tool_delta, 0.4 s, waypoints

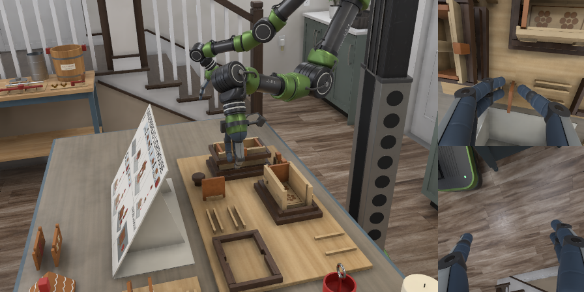R -46 714 2037, 0 100 0, -100 0 -2, 126, tips 0 -75 146, 12 74 147, -12 74 147. L 26 567 1060, -3 99 14, 23 14 -96, 20, tips 0 19 145, 12 -18 147, -12 -18 147. Base. Camera 699, -2 44 90, 100 4 0

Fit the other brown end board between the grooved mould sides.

R499499500500500500500 L434498516501500501501t500500500i500500500m500500500 B500501500
